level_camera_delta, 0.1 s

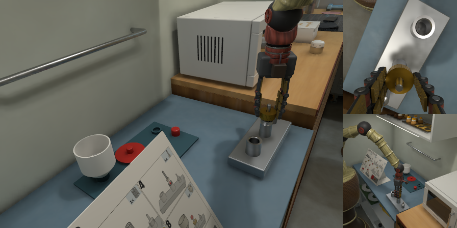R 268 395 619, 0 100 0, -99 0 13, 47. Base. Camera 524, -4 53 85, 100 8 0

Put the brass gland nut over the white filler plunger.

R500505500500500500497
